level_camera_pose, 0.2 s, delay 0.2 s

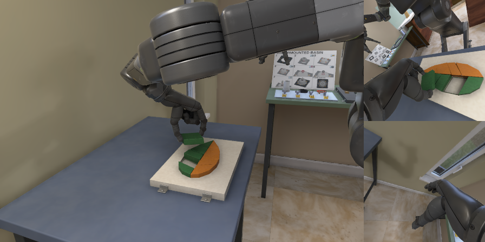R 399 132 1132, 0 100 0, -76 0 65, 96, tips 15 -12 123, 21 106 124, 4 106 125, -13 107 122, -28 104 102. L 17 268 655, 12 99 4, -95 12 -28, 30, tips 15 -15 124, 15 -76 125, 6 -44 63, -10 -42 56, -22 -41 51. Camera 1201, -1 33 94, 100 3 0
R600533533500600500424500565096t500500500i500500500m500500500r500500500l500500500 L504567414512599504405512472030t500500500i500500500m500500500r500500500l500500500

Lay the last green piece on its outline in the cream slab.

L503567403515599499401515506015t501490499i501509498m500500501l501501501
